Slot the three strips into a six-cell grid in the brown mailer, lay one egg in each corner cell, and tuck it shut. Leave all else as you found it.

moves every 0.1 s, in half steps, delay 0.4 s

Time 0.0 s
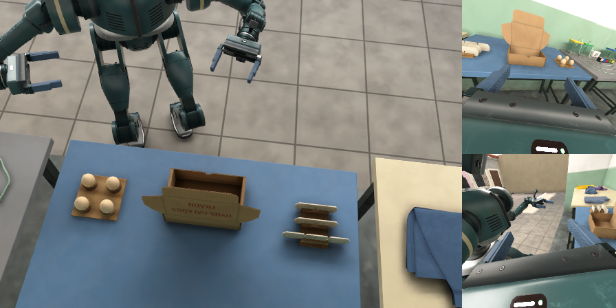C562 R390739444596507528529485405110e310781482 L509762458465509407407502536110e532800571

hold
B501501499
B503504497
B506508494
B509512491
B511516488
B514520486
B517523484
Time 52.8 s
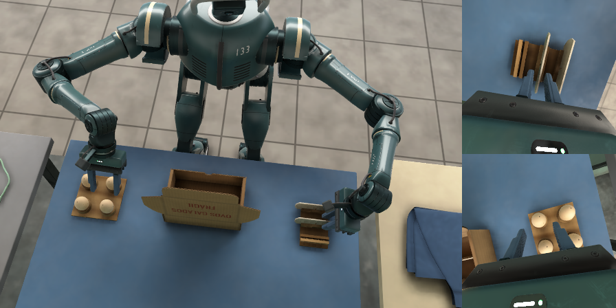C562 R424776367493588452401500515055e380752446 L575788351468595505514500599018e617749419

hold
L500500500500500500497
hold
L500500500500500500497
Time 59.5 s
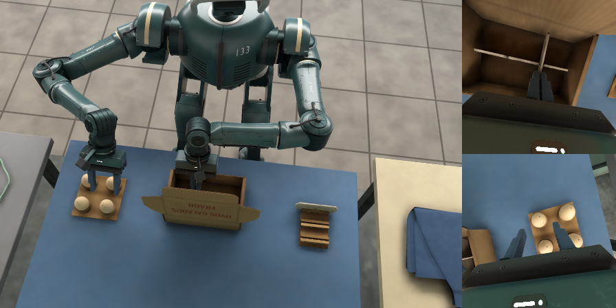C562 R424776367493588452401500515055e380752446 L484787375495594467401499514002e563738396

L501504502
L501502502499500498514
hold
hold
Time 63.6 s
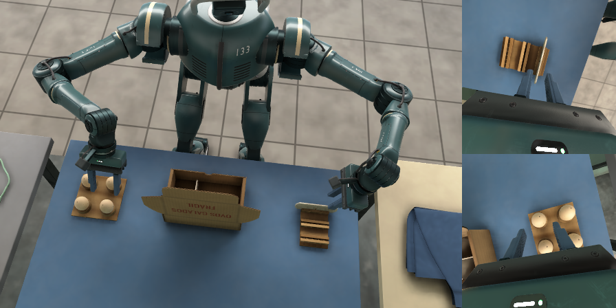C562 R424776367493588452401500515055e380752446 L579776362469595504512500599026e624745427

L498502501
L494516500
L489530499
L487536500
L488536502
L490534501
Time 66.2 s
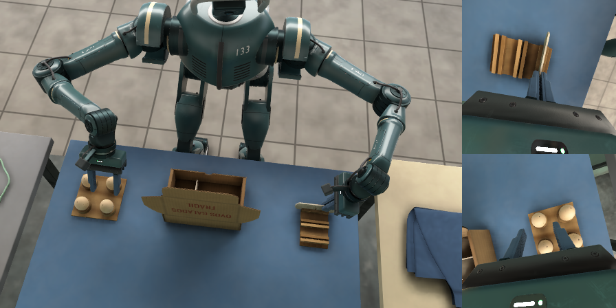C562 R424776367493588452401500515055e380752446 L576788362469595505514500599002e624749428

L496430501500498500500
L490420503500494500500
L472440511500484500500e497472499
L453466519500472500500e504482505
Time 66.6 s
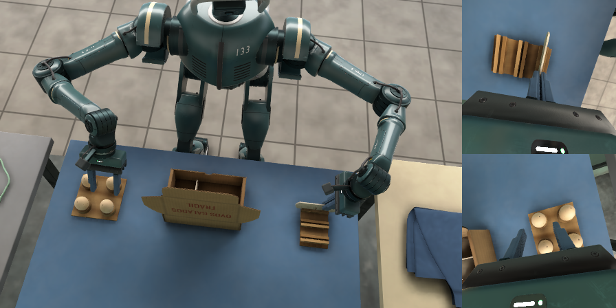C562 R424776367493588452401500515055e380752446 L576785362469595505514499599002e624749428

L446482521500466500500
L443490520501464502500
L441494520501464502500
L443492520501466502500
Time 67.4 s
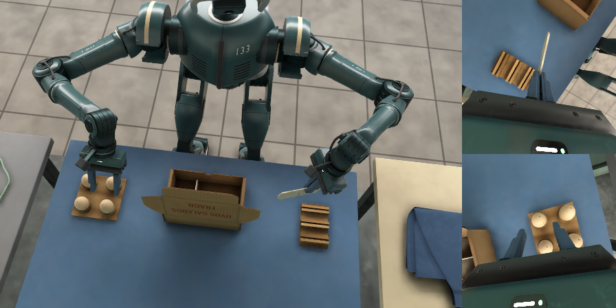C562 R424776367493588452401500515055e380752446 L559769369470595493478501598002e623743427

L441500506500466500500
L440500502500464500500e468480470
L438502502501464502500e463482468
L440502502501464502500e458486465
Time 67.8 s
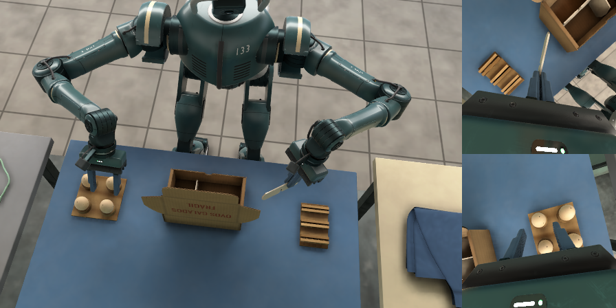C562 R424776367493588452401500515055e380752446 L547768372473595485453500588002e620741423

L440502502500464500500
L440502502500464500500
L440502502500464500500
L440502502500466500500
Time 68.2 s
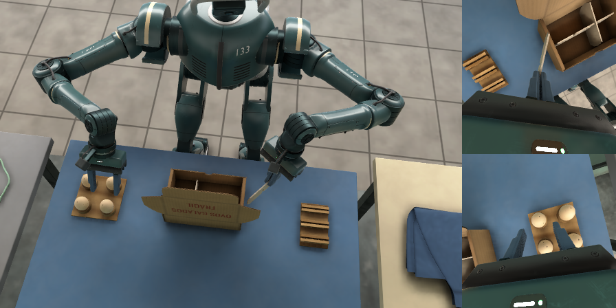C562 R424776367493588452401500515055e380752446 L533768373477595478431500573002e613738416

L440502502500466500500
L440502504501464502500
L440502504501464502500
L442502503500466500500
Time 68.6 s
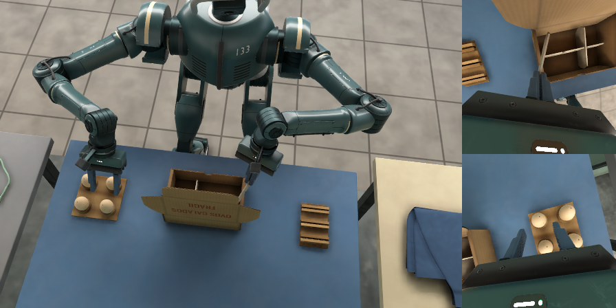C562 R424776367493588452401500515055e380752446 L520769373484595472414501551002e602735408

L453502502500472500500
L465500502500480500500
L484500501500490500500
hold
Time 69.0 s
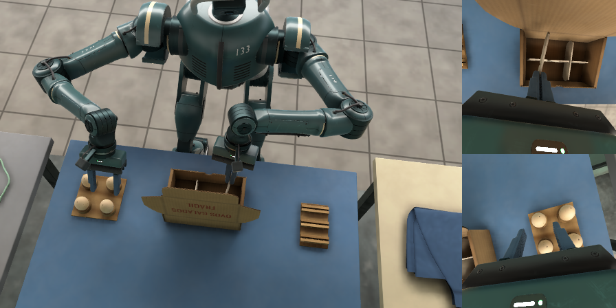C562 R424776367493588452401500515055e380752446 L507769374492595469404500527002e587731402

hold
L501516496501500502500
L500532492
L500534492
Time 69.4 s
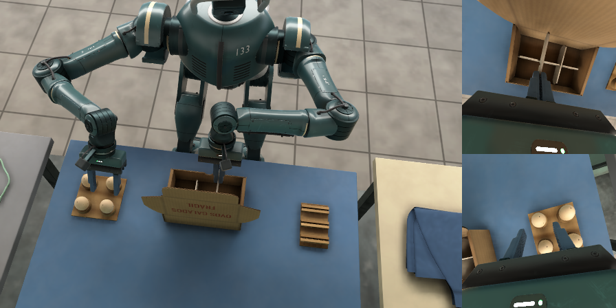C562 R424776367493588452401500515055e380752446 L501769374496595468401501514002e577729399

L499528496
L499524498
L500524500
L500524500
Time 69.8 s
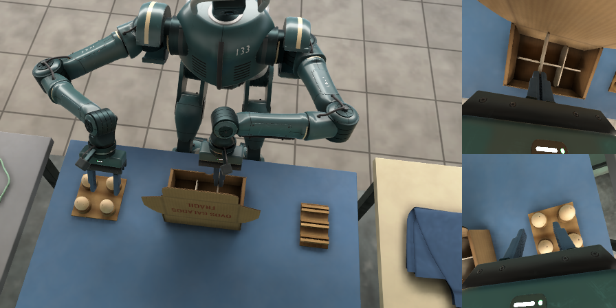C562 R424776367493588452401500515055e380752446 L501774373495595469401500514002e578731399

L502526499
L502526499
L500524500
L500524500e500504500
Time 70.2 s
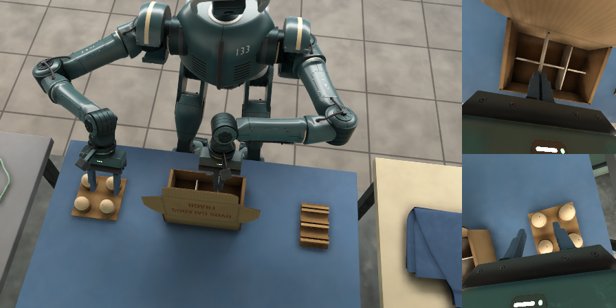C562 R424776367493588452401500515055e380752446 L500779373495595469401500514002e578734398

L500524500
L500520500
L500518500500500500514
L500510500
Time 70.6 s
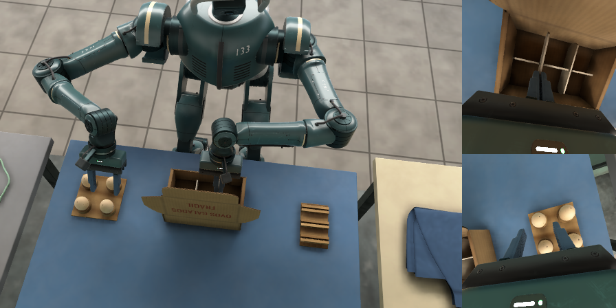C562 R424776367493588452401500515055e380752446 L500785373495595469401499514002e579737398

hold
L500500500
hold
hold
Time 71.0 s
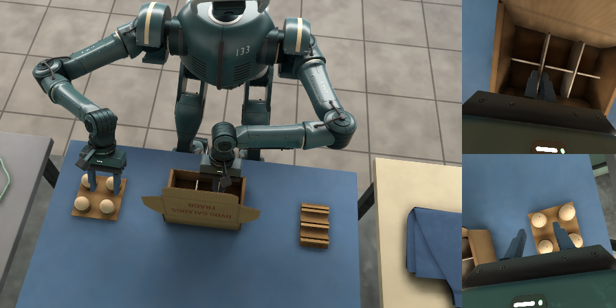C562 R424776367493588452401500515055e380752446 L501789373495595469401500514013e579739398

R498518488 L500480500
R497536478500502500500 L500456500
R497542476 L502434506
R497540478 L509426510500504500540
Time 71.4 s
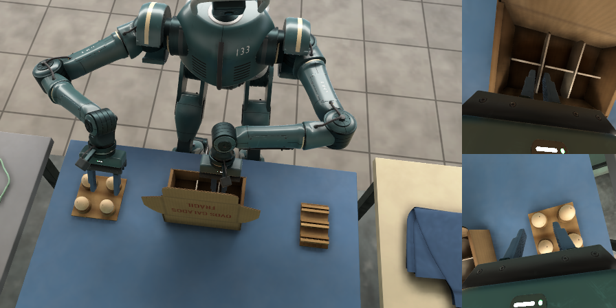C562 R424776367493588452401500515055e380752446 L501789373495595469401500514016e579739398

R496536480 L539434505498512501540
R497530482500500500497 L572450495498520501540
R499518490 L588466487497526503540
R501508496500500500497 L593476484494528502538
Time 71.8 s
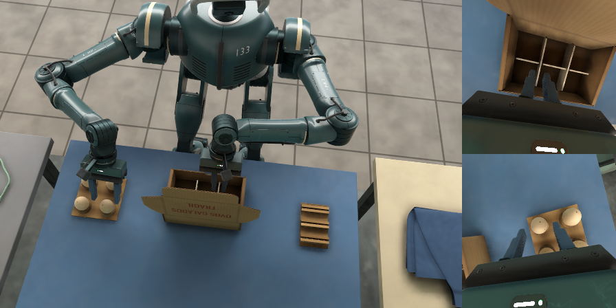C562 R423784363493588453401500516055e381755445 L501778374495595469401500515016e579735399

R500502500500500500497 L596482485496530501500
R500500500500500500497 L596482485496530501500
R500498500500500500497 L595482483496528501500
R500498500500500500497 L593482484494528502500e568512558
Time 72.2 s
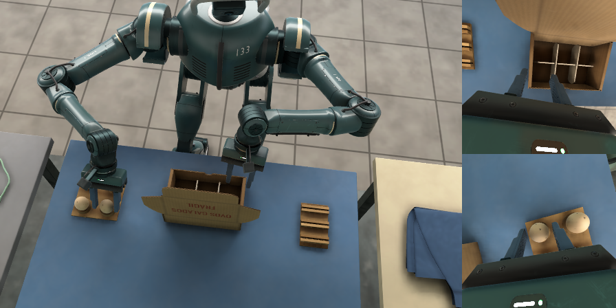C562 R423789360493588453401500516050e382757444 L517768372488594468405499531050e593732404

R500500500500500500497 L593482484494530502500e560510559
R500500500500500500497 L592482486494528500500
R500500500500500500497 L576486489496522499500
R500500500500500500497 L554490492498516501500
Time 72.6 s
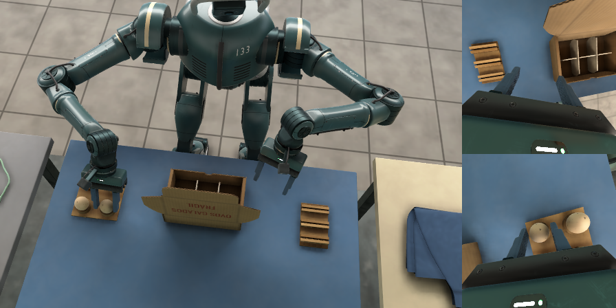C562 R423789360493588453401501516044e382757444 L538764368480593468414499551074e612736415

R498500501500500500497 L527494494500510500500
R498500501500500500497 L508498498
L500500500
R500500500500500500497
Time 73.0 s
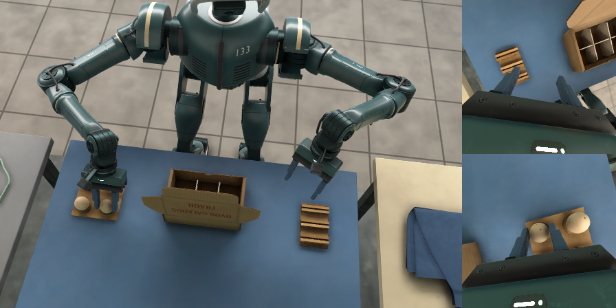C562 R423789360493588452401501516038e382757444 L556761365474591469425500566074e623739427

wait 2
R498482501
R500458500
R505430503
R515418508
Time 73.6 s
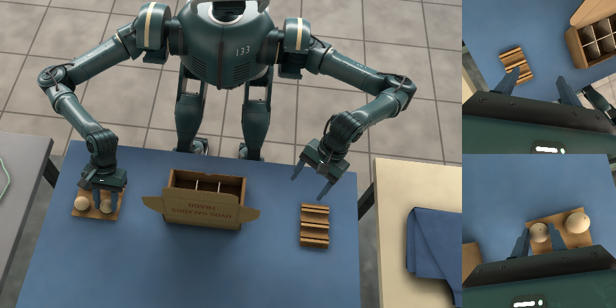C562 R423789360493588452401501516037e382757444 L558760365473592471427500568074e624739429

R545436524
R578464541500498500500
R595484548
R596494548500498500500e529492464
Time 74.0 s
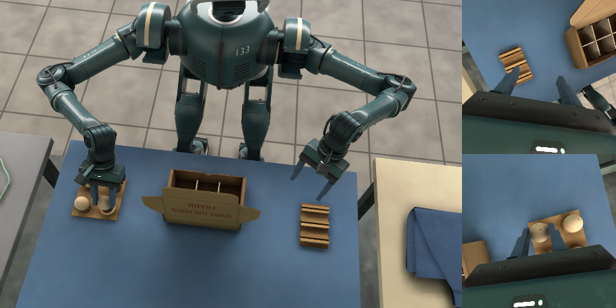C562 R423780360493588452401501516037e383754443 L558760365473592471427500568074e624739429

R601498536500498500500e538488455
R605500520500498500500
R607502500e565482438
R605502482e574470441
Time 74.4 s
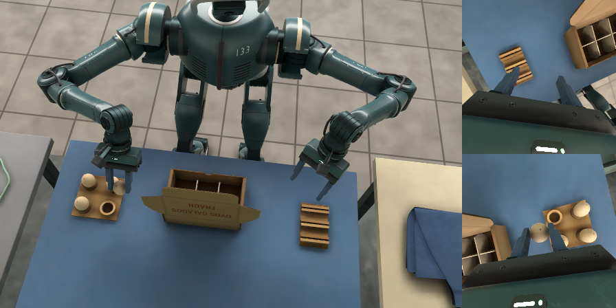C562 R438771368493588452401501515037e387751437 L558760365473592471427500568074e624739429

R602502472e583478443
R603504468500498500500e590490447
R603504468e591492455
R603504468e593492463
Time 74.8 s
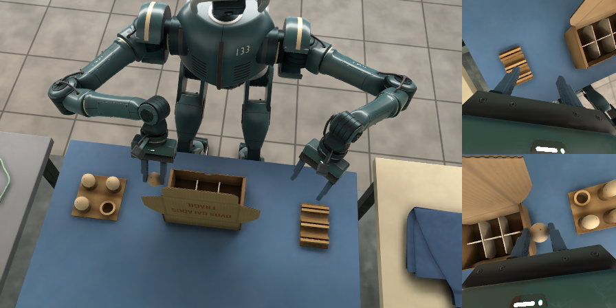C562 R460771373494588452401500514037e398748425 L558760365473592471427500568074e624739429

R603504466e596490470
R599502467497498499500
R582500475
R561500481
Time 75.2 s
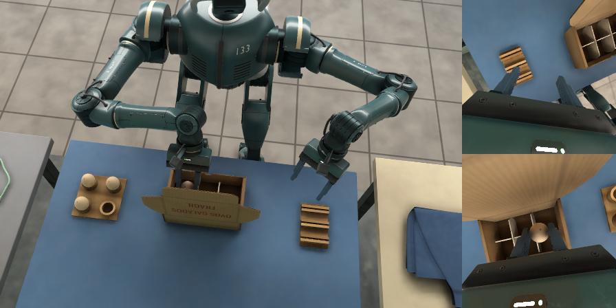C562 R483771366494588453401500513037e418744413 L558760365473592470427500568074e624738429

R532500488
hold
hold
hold
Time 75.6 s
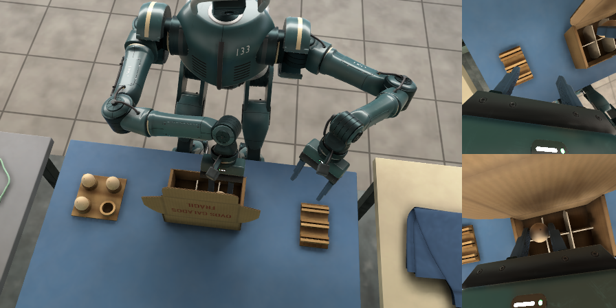C562 R504772360494588452401500513037e438742408 L558760365473592471427500568074e624739429

R499518496
R500538492500498500500
R498544494
R499540496
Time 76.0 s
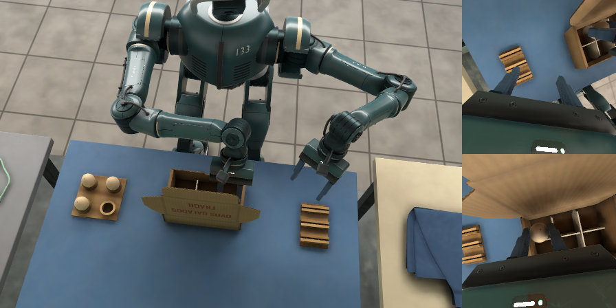C562 R509772358495588452401501512037e442741408 L558760365473592471427500568074e624739429

R497534499
R498530501
R498524501
R498522501
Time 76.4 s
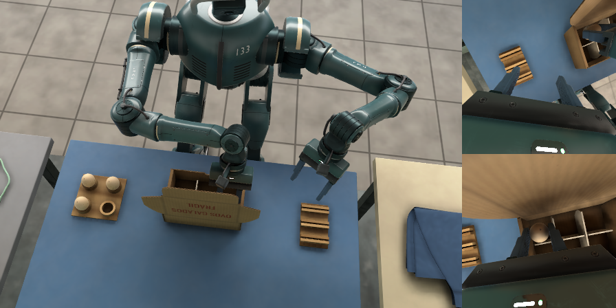C562 R508779357495588452401501512037e442745408 L558760365473592471427500568074e624739429

R500522500
R500520500500500500504
R500512500
hold
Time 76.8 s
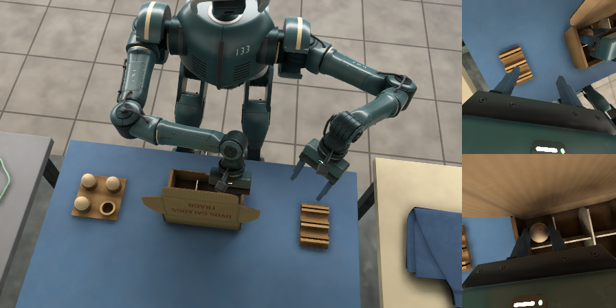C562 R508785357495588452401501512037e441748408 L558760365473592471427500568074e624739429

hold
hold
hold
hold
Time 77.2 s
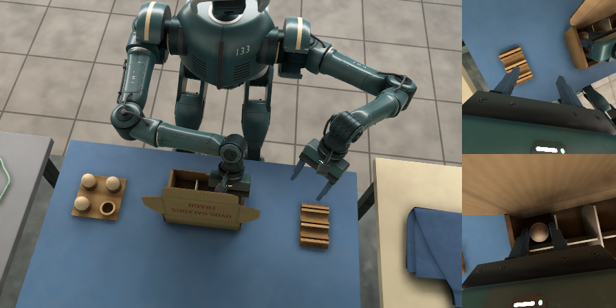C562 R508789357495587452401501512041e440750408 L558760365473592471427500568074e624739429

hold
hold
hold
hold
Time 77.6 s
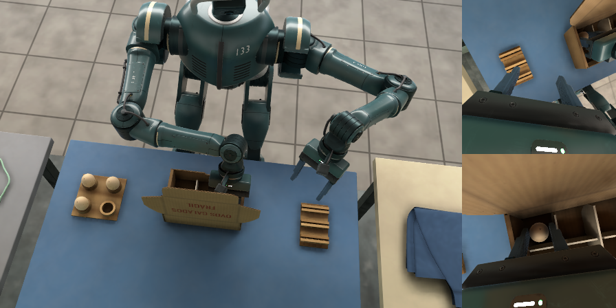C562 R508789357495588452401501512041e440750408 L558760365473592471427500568074e624739429

hold
R500484500
R500464500
R501446502
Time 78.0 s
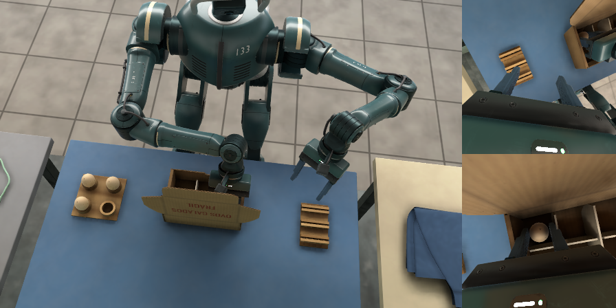C562 R508789357495588452401501512041e440750408 L558760365473592471427500568074e624739429

R495438506502500499512
R469444516
R439456525502502499500
R417474528504504499500
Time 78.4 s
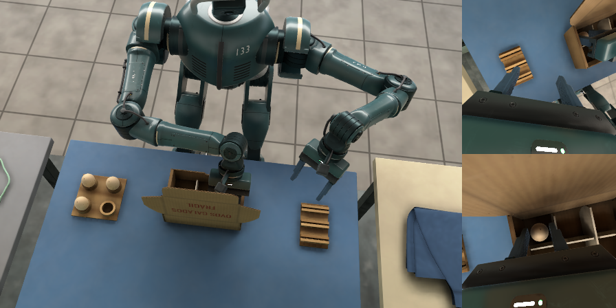C562 R508787357495588452401500512041e441748408 L558760365473592471427500568074e624739429

R407492531
R401500533504504501500
R401500533506504500500
R401500533506504498500
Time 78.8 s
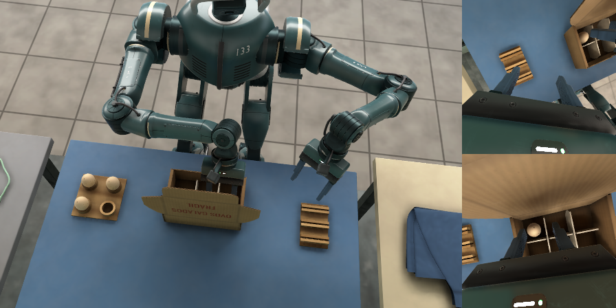C562 R501774360495588453401501512053e434743409 L558760365473592471427500568074e624739429

R401500533506504498500
R402500528
R401500524504502501500
R398502517506504500500
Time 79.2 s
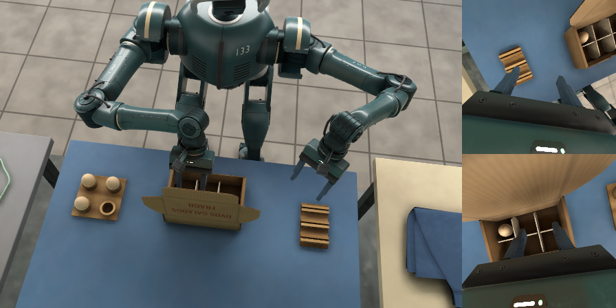C562 R480772367494589455401501514053e415744415 L558760365473592471427500568074e624739429

R399504506506504500500
R400506493506504500500
R399506485506504500500
R399508483504504501500
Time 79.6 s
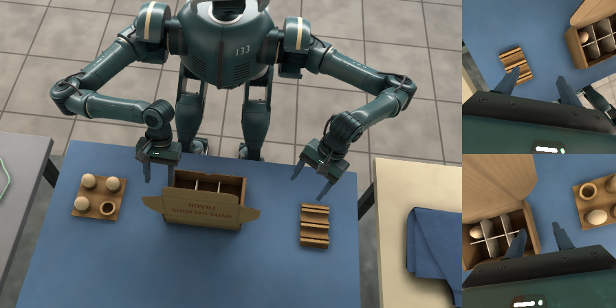C562 R458772373494591458401501517053e397746426 L558760365473592471427500568074e624739429

R398508481504504501500
R400508481504504499500
R404508482504504499500
R422506484504504501500
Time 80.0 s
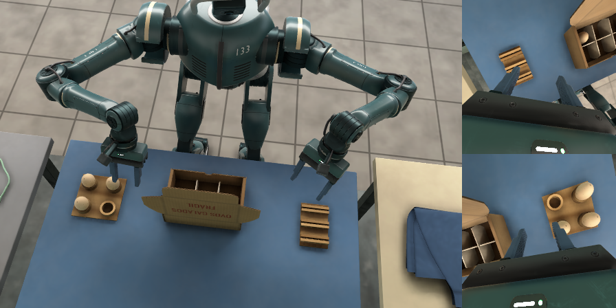C562 R436773373494592462402501519053e385748439 L558760365473592471427500568074e624739429

R442504489
R469502495
R491500499500502500500
hold
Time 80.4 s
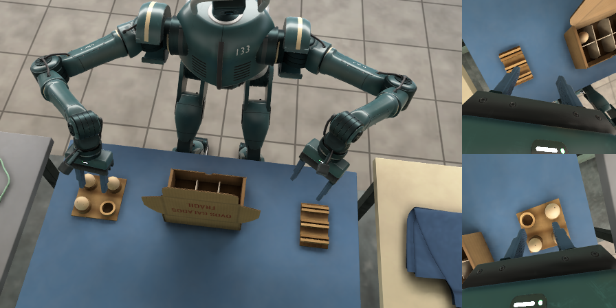C562 R414775369493594465402501522053e379749447 L558760365473592470427500568074e624739429

R502500499
R499504498
R500520492
R500536485
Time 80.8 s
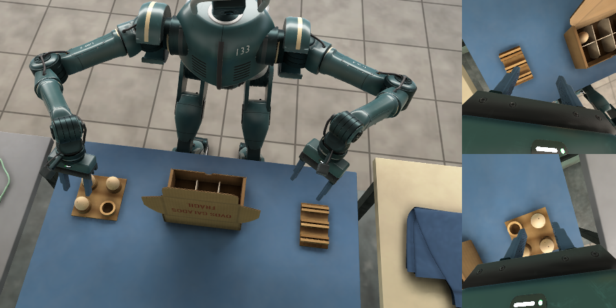C562 R406776367493594467403501523053e379749449 L558760365473592470427500568074e624739429

R499544484
R497544484
R498540486
R498532488
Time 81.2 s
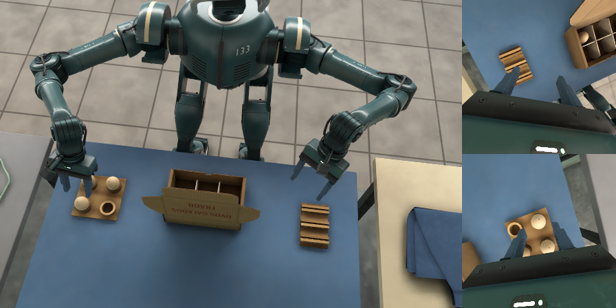C562 R406777366493594467403501524053e379750448 L558760365473592470427500568074e624739429

R500518492
R499506498
hold
R500500500500500500497
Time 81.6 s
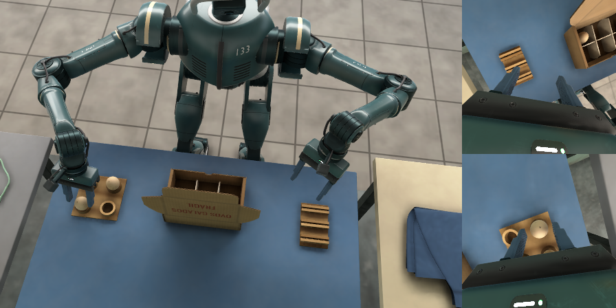C562 R405787363492594467403501524053e380753447 L558760365473592471427500568074e624739429

hold
R500500500500500500497
hold
R500500500500500500497
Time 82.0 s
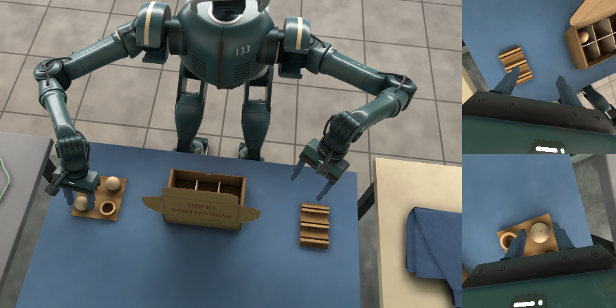C562 R405789362493594467403501524053e380754447 L558760365473592471427500568074e624739429

hold
R500500500500500500497
hold
R500500500500500500497
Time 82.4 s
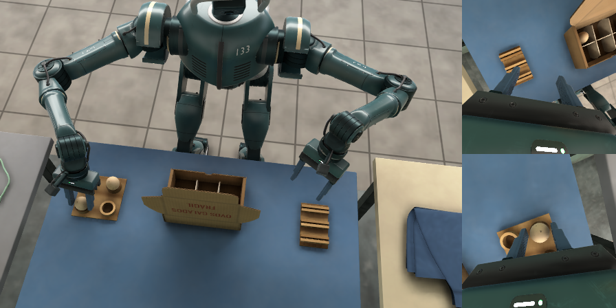C562 R405789362493594467403501524047e380754447 L558760365473592471427500568074e624739429

hold
R500500500500500500497
hold
hold
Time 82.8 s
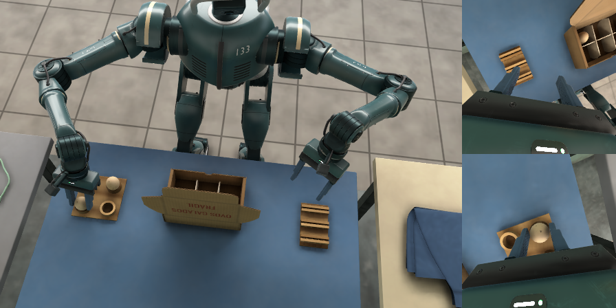C562 R405789362493594467403501524041e380754447 L558760365473592471427500568074e624739429

hold
R500482500
R500460500
R503436501
R512424505
R543438516500498500500
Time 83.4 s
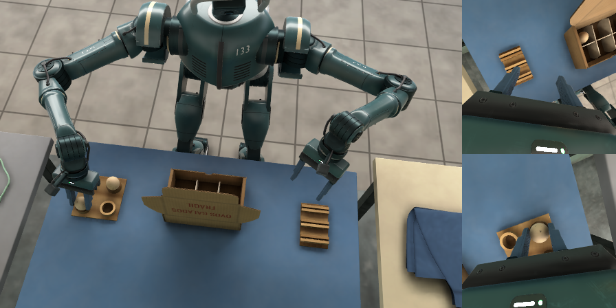C562 R405789362492594467403501524036e380754447 L558760365473592471427500568074e624739429

R575460527500496500500
R590482533500496500500e509488482
R595492536500494500500
R597498537
